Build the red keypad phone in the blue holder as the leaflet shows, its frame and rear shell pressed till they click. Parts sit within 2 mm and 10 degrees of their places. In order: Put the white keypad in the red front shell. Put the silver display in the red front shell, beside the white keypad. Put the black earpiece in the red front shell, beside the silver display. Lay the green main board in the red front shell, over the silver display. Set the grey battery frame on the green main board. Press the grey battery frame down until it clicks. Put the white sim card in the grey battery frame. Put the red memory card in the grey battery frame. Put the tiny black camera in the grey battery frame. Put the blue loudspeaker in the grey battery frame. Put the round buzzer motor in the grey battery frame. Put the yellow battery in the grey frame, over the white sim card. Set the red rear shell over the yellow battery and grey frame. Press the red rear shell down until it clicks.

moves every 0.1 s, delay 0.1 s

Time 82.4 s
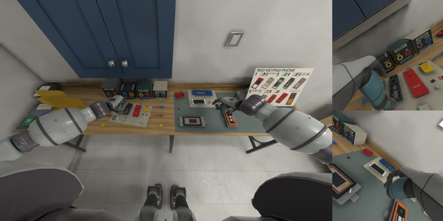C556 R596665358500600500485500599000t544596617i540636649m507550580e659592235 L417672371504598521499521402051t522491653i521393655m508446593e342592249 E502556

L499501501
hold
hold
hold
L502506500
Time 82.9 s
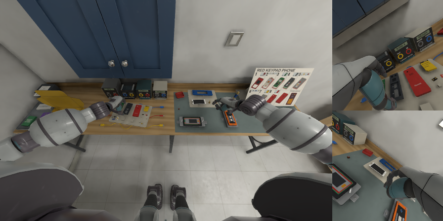C556 R596665358500600500485500599000t544596617i540636649m507550580e659592235 L416673372504598521499521402051t522491653i521393655m508446593e342592249 E502556

L503513500500499500500
L503516499
L500512500
L500506498
L500502495500499500500
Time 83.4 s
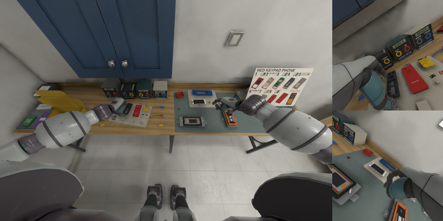C556 R596665358500600500485500599000t544596617i540636649m507550580e659592235 L416679372504598521500521402051t522491653i521393655m508446593e344596249 E502556

L500500492500497500500
L499500490500495500500
L500501487500494500500
L500501485500494500500t500505500
L500502484500493500500t500506500
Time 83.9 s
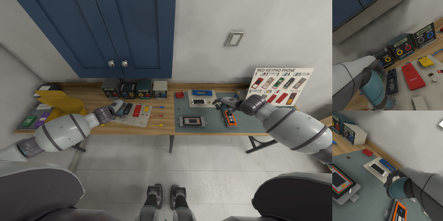C556 R596665358500600500485500599000t544596617i540636649m507550580e659592235 L416678367503598521507521402048t521488653i521393655m508446593e343597246 E502556

L500502484500493500500
L500502484500493500500t499505500
L499502486500494500500
L500501490500495500500t500502500
L500500493500496501500t500499500
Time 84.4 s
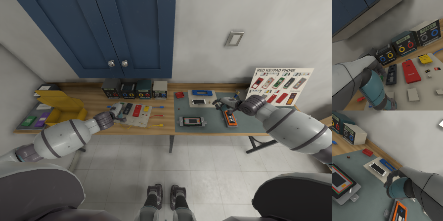C556 R596665358500600500485500599000t544596617i540636649m507550580e659592235 L416679359501598521518521404054t521493653i521393655m508446593e343598241 E502556

Lt500498500
L500499499e499497502
L500498501
L500496503
L502493503
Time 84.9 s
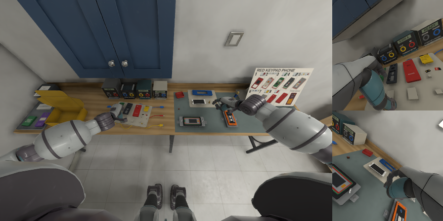C556 R597665359500600500485500599000t544596617i540636649m507550580e659592235 L416678359500598521520521404052t521492653i521393655m508446593e343599241 E502556

L506488503
L517488506500499500500
L529492509500496500500
L541494514500492500500
L546495516500488500500e542549526
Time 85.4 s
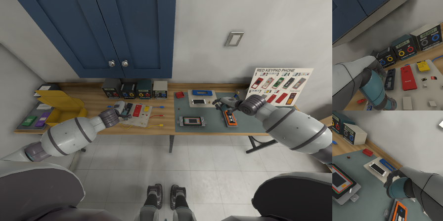C556 R597665359500600500485500599000t544596617i540636649m507550580e659592236 L424674362499598521523521405052t521492653i521393655m508446593e347603245 E502556

L546495516500488500500e545546528
L541496513500489501500e543538526
L533497511500493501500
L526500508
L516503506500499500500
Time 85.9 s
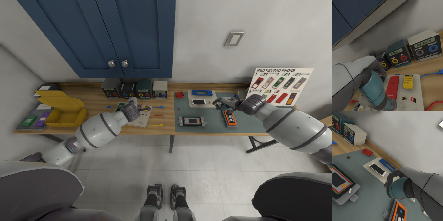C556 R596665359500600500485500599000t544596617i540636649m507550580e659592235 L444672369496598521539521410052t521492653i521393655m508446593e367623257 E502556

L509504503
L504504501
hold
hold
hold
hold
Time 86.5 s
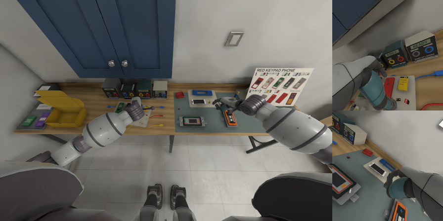C556 R596665358500600500485500599000t544596617i540636649m507550580e659592235 L448673370496598521540521411052t521492653i521393655m508446593e372627259 E502556

L501503505500506500500
L502505510500511500500
L503509513500514500500
L504512513500514500500
L503513510501509499500
L501512505501504499500e498498502
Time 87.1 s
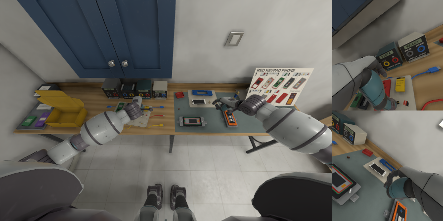C556 R597665358500600500485500599000t544596617i540636649m507550580e659592235 L449677374499598521524521405052t521492653i521393655m508446593e369623260 E502556

L501508501
hold
L500499503
L499500505
L499501506
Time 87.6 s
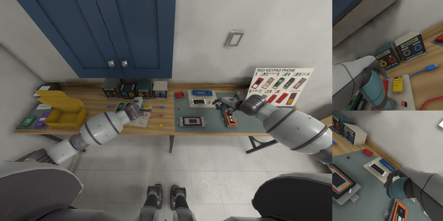C556 R596665358500600500485500599000t544596617i540636649m507550580e659592235 L450679376500598522521521404052t521492653i521393655m508446593e368623261 E502556

L500500507
hold
L500499502
L500498499
L500495498
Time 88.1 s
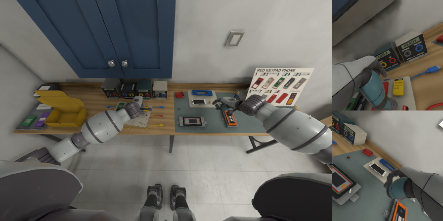C556 R596665358500600500485500599000t544596617i540636649m507550580e659592235 L449680378500598522521521404052t521492653i521393655m508446593e369623262 E502556

L499490498
L496487496500501500500
L488487490499509501500
L482491482498519502500
L479495481498529503500
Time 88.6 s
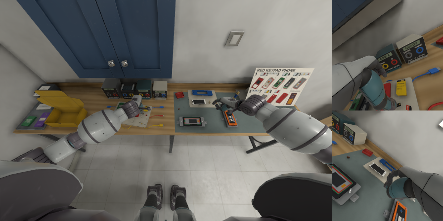C556 R596665358500600500485500599000t544596617i540636649m507550580e659592235 L448675376500598521516521404052t521492653i521393655m508446593e365620261 E502556

L482498483497535503500t500502500i500497500e455442497
L484499487496539503500t500506500i500493500
L486500489496539503500t500509500i500490500
L488500491497534502500t501511500i501490500
L490499493497529501500
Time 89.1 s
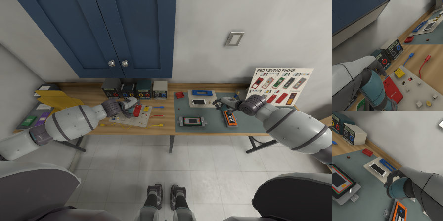C556 R596665358500600500485500599000t544596617i540636649m507550580e659592235 L440674368503599515458515410061t521497653i521386655m508446593e346593260 E502556

L492499494497526501500
L492499496498524502500t500501500i500499500
L493500495498523502500
L493500495497523502500
L493500495497524502500
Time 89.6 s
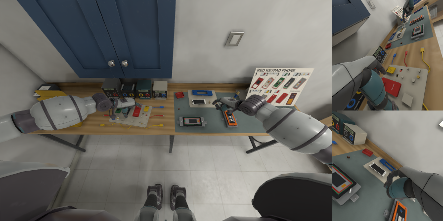C556 R596665358500600500485500599000t544596617i540636649m507550580e659592235 L436674364505599510422510438072t522505653i522379655m508446593e341577268 E502556

L493499494497526502500
L493499492497528502500e506501512
L490500490497532503500e508503514
L488500488497536504500e510504516
L485501485497533503500e508504513
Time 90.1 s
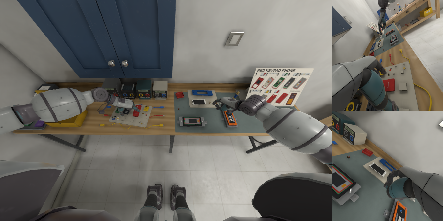C556 R596665358500600500485500599000t544596617i540636649m507550580e659592235 L431674360503600504402504479072t521505653i522379655m508446593e343575273 E502556

L483502483497525502500
L485505485498514502500
L491506491498506501500
L496506496
hold
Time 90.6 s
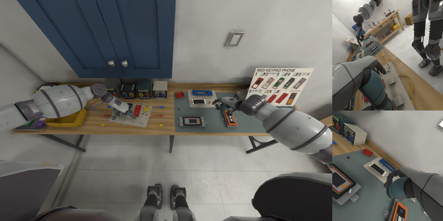C556 R596665358500600500485500599000t544596617i540636649m507550580e659592235 L425675353500600501401500516072t521505653i522379655m508446593e344576275 E502556

L500501500
hold
hold
L500508499
L500516500
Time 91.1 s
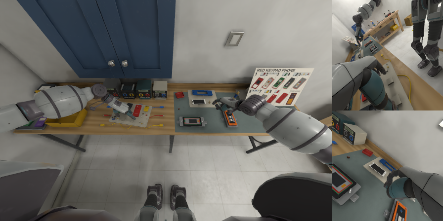C556 R596665358500600500485500599000t544596617i540636649m507550580e659592235 L424676353500600500401500516072t521505653i522379655m508446593e344576276 E502556

L500519500
L501514501501500500500
L501508500
hold
hold
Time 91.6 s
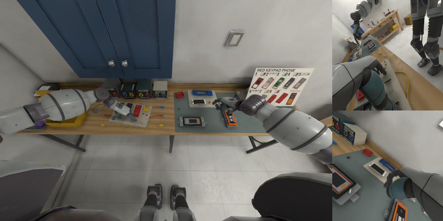C556 R596665358500600500485500599000t544596617i540636649m507550580e659592235 L425683353500600500401500516072t521505653i522379655m508446593e346580276 E502556

hold
hold
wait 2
L499501500
hold
L500501500
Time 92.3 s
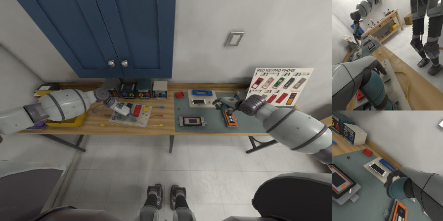C556 R596665358500600500485500599000t544596617i540636649m507550580e659592235 L424683353500600500401500516072t521505653i522379655m508446593e346580276 E502556

hold
hold
hold
hold
hold
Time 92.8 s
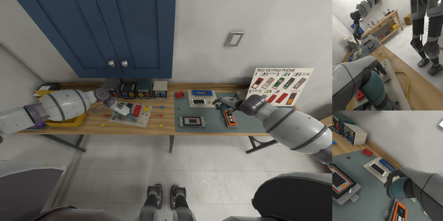C556 R596665358500600500485500599000t544596617i540636649m507550580e659592235 L424683353500600500401500516072t521505653i522379655m508446593e346580276 E502556

Lt500496500i500502500
Lt500495500i500504500
Lt500495500
Lt500495500i500503500
Lt500499500i500503499
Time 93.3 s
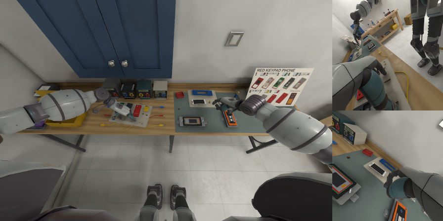C556 R596665358500600500485500599000t544596617i540636649m507550580e659592235 L424683353500600500401500516066t522501653i522383655m508446593e346580276 E502556

hold
Li499500500
Lt500489501i500507501m500500498
Lt500480501i501517502m500501496
Lt501473500i502524501
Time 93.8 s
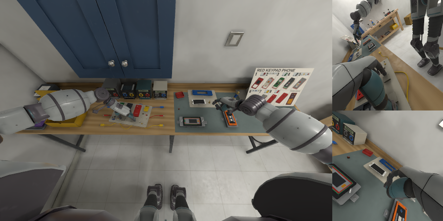C556 R596665358500600500485500599000t544596617i540636649m507550580e659592235 L424683353500600500401500516063t522499653i521386655m508446592e346580276 E502556

Lm500500496
Lt501474500i502523500m500500496
Lm500500496
Lt501477500i502520500m500500496
Lt501481500i501516500m500500496
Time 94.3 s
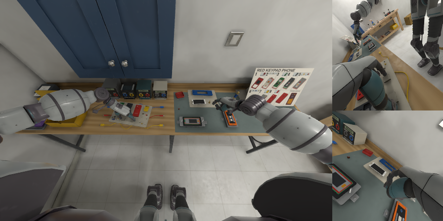C556 R596665358500600500485500599000t544596617i540636649m507550580e659592235 L424683353500600500401500516060t522498653i522388655m508446585e346580276 E502556

Lt500486501i500511501m500499497
Lt500490501i500507501m500499499
Lm500499501
L501501499m500500502
L501501498500499500500m500500502
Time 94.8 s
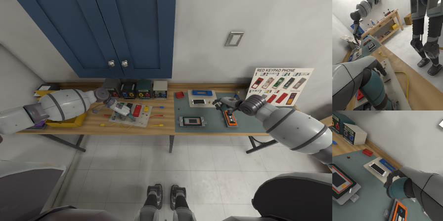C556 R596665358500600500485500599000t544596617i540636649m507550580e659592235 L424683353500600500401500516062t522498654i521387655m508445583e346580276 E502556

L502501496500497500500m500500502
L502501494500496500500
L503501493500496500500
L503501492500496500500t504489501
L503501492500496500500
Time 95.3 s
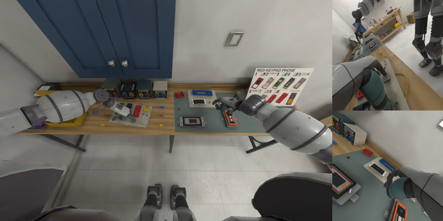C556 R596665358500600500485500599000t544596617i540636649m507550580e659592235 L425683351500600501401500511062t519499653i521387655m508445585e345579274 E502556

L503501493499496500500
L503501493499496500500
L502501492500496500500t506490501
L502501492500496500500
L502501492500495500500
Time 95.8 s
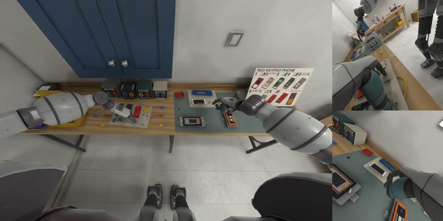C556 R596665358500600500485500599000t544596617i540636649m507550580e659592235 L426683348500600501400500505062t519498653i521387655m508445585e343578272 E502556

L503501493500495500500t506493501i500504500m500500501
L503501493500495499500
L503502492499496499500
L502502492499495499500m500500502
L503502493500495500500
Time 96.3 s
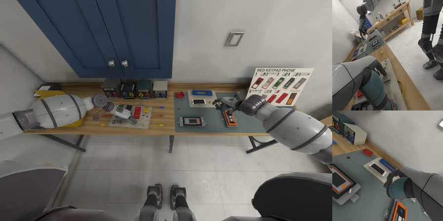C556 R596665358500600500485500599000t544596617i540636649m507550580e659592235 L427683345499600500400499498062t519498653i521387655m508445586e342577269 E502556

L503501493500495500500
L504501492500496499500
L503501493500496499500
L502502495500497499500
hold
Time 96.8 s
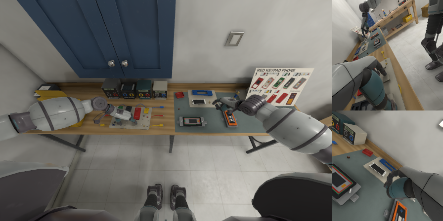C556 R596665358500600500485500599000t544596617i540636649m507550580e659592235 L429683342499600501400499491062t520498653i521386655m508445587e340576267 E502556

hold
L500500500500500500500
hold
hold
hold
L500500500500500500500
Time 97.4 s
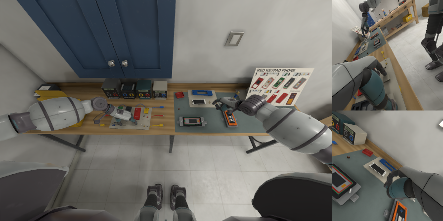C556 R596665358500600500485500599000t544596617i540636649m507550580e659592235 L429683342499600501400499492062t521498654i521386655m508445587e340576267 E502556

hold
hold
hold
Lt502495500
Lt501498500i500502500
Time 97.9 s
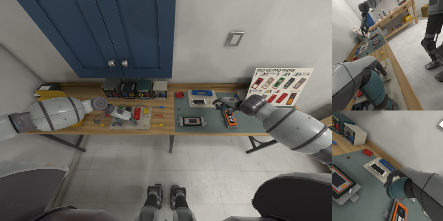C556 R596665358500600500485500599000t544596617i540636649m507550580e659592235 L429683342499600501400499492062t523498654i521386655m508445587e340576267 E502556

Lt499500500i500499500
Lt500501500
hold
Lt500501500i500499500
Lt500502500i500498500
Lt500503500
Lt500502500m500500501
Lt499501500i500499500m500500503
Lt499501500m500500504
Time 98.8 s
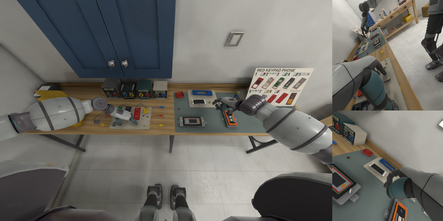C556 R596665358500600500485500599000t544596617i540636649m507550580e659592235 L429683342499600501400499492068t522502653i521382655m508445588e340576267 E502556

hold
Lm500500502
L500499499
L500498498500499499500m500500501
L500493499499498499500
L500488500
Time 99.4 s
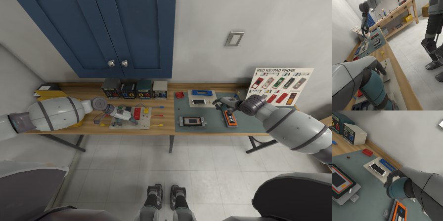C556 R596665358500600500485500599000t544596617i540636649m507550580e659592235 L429682342499600501400499491069t522503653i521381655m508445592e340575266 E502556

L505482508499499501500
L512480518497499504500i500501500
L518483527494499508500t499497500i500504500
L519490531491498511500t499493500i500507500
L519496530490498512500t500490500i500505500
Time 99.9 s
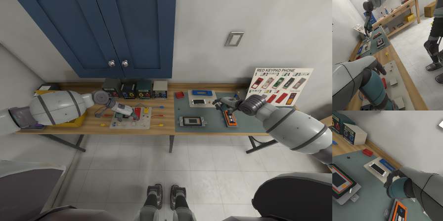C556 R597665359500600500485500599000t544596617i540636649m507550580e659592236 L432674348495600496401494489067t522502653i521383655m508445592e342575272 E502556

L517497528492498510500t500497500i500505500e526506540
L513500521496499506500t500497500i500505500
L507503513t500500499i500501500
L503505505t500492500i500507500m500500499
L501503501500500500500t500500499i500502500m500500501
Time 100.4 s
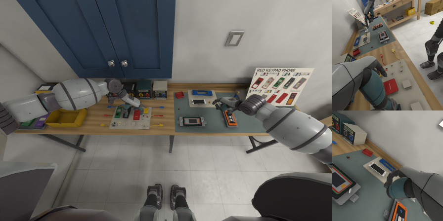C556 R596665358500600500485500599000t544596617i540636649m507550580e659592235 L439674359482597485403480488055t521494653i521391655m508445592e353579288 E502556

Lt500498500m500500501
L500500500t500501500i500498500
hold
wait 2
L500507500500497500500
L500514501501495501500
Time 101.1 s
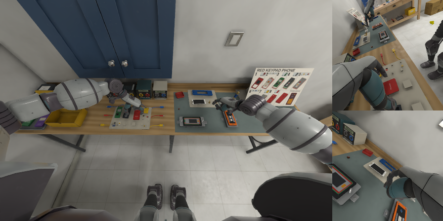C556 R596665358500600500485500599000t544596617i540636649m507550580e659592235 L439674360482597485403480488052t521491653i521393655m508445593e354579289 E502556

L500517501
L500512501
L500507500
hold
L503501500
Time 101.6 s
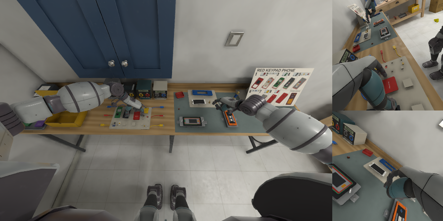C556 R596665358500600500485500599000t544596617i540636649m507550580e659592235 L439680360482597485404479483052t521491653i521393655m508445593e355582289 E502556

L507500502
L509500502
L508500502
L507500502
L507500502
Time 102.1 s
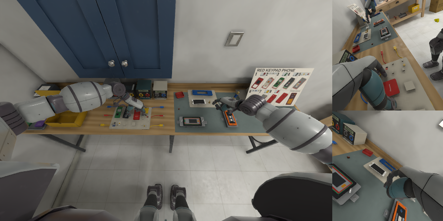C556 R596665358500600500485500599000t544596617i540636649m507550580e659592235 L442680361481597485404479483052t521491653i521393655m508445593e356582290 E502556

L507500502
L507500501
L507500502
L507499502
hold
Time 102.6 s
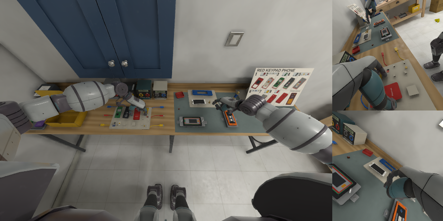C556 R596665358500600500485500599000t544596617i540636649m507550580e659592235 L445680362482597485404479483052t521491653i521393655m508445593e358584292 E502556

hold
L499499500
L499497499
L499494500e498494501
L500493500t500497500i500502500
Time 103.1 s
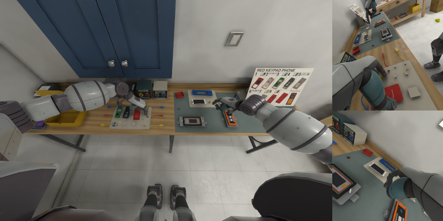C556 R596665358500600500485500599000t544596617i540636649m507550580e659592235 L446680362482597485404479483052t521491653i521393655m508445593e358583292 E502556

L503492501t500495498i500505496
L506492500t501492491i501508490
L511492503500499497500t502490484i502509486
L513494504500498495500t502491483i503509485
L513497503500497493500t501493489i502509491
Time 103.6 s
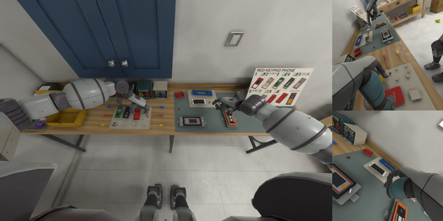C556 R596665358500600500485500599000t544596617i540636649m507550580e659592235 L449676363483597485403480483037t523481644i523403644m508445593e358582293 E502556

L511499502501496492500t501492495i502509496
L510500502502496491500t500491498i501510499
L510501503502496491500t500492500i501510500
L511502503501497492500i501505500
L512504504501497494500t500494500i500505500
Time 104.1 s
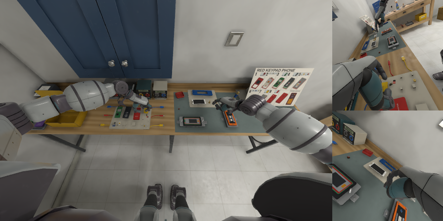C556 R596665358500600500485500599000t544596617i540636649m507550580e659592235 L455675364497599486403494477016t524468633i526418635m508445593e358585291 E502556

L512508502500498496500t500497500i500501500
L509510502500499498500t501501499i501505499m500500498
L505510501t500503500i500501500m500501500
L502509501t500499500i500501500
L500507500t500496500m500500501
